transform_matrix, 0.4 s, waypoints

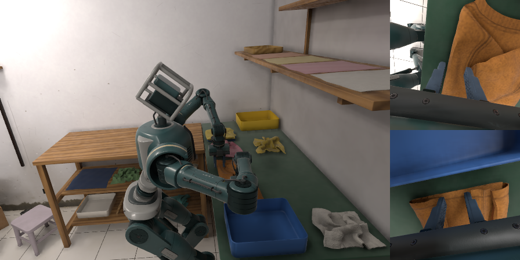R 359 -167 24, 4 -1 -100, -100 6 -4, 35. L 307 153 33, 0 0 -100, 100 -6 0, 36. Base. Camera 98 -1045 723, 7 93 -36, 99 -10 -7
right matrix: -0.057 -0.997 0.044 0.359 -0.998 0.057 -0.006 -0.167 0.004 -0.044 -0.999 0.024; gripper: 0.035
left matrix: 0.062 0.998 0.005 0.307 0.998 -0.062 0.000 0.153 0.000 0.005 -1.000 0.033; gripper: 0.036
base: 0.000 0.000 0.000

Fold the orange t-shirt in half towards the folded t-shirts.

right matrix: -0.056 -0.998 0.000 0.337 -0.998 0.056 -0.006 -0.165 0.006 0.000 -1.000 0.048
left matrix: 0.062 0.996 -0.071 0.290 0.998 -0.062 0.006 0.155 0.001 -0.071 -0.997 0.056
